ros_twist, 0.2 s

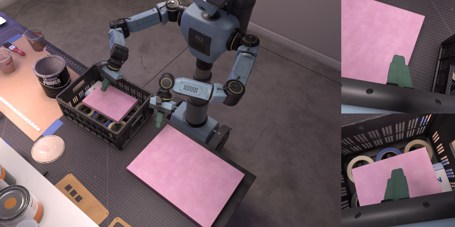R 616 -218 206, 56 -11 -82, -2 -99 12, 0. L 606 126 191, 55 22 -80, 17 -97 -16, 0. Camera 1177 593 1294, -48 -34 -81, -61 79 3

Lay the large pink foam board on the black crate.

right_twist: {linear: {x: 0.001, y: 0.147, z: 0.007}, angular: {x: 0.09, y: -0.02, z: 0.00}}
right_gripper: {position: 0.000}
left_twist: {linear: {x: 0.024, y: 0.235, z: -0.029}, angular: {x: 0.05, y: 0.00, z: 0.00}}
left_gripper: {position: 0.000}
